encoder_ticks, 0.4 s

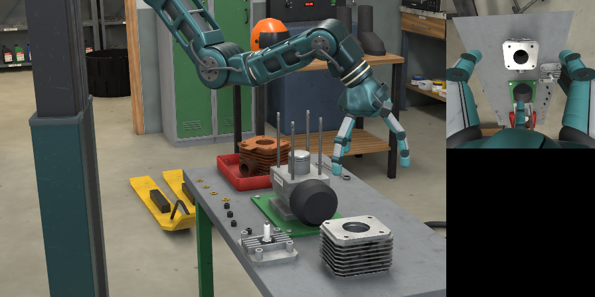R joints 40 36 78 14 -76 160, 516 -335 245, 0 0 -100, -94 33 0, 143, tips 0 -80 153, 69 40 153, -69 40 152. Torso joints 786. Base. Camera 193 -1576 664, 4 95 -30, 100 -5 -3
2505,2455,2932,2203,1188,3873,143,0,-80,153,69,40,153,-69,40,152,786,0,0,2048

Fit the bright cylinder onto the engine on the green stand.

2505,2458,2942,2202,1176,3876,144,0,-80,153,70,41,153,-69,40,152,768,0,0,2048
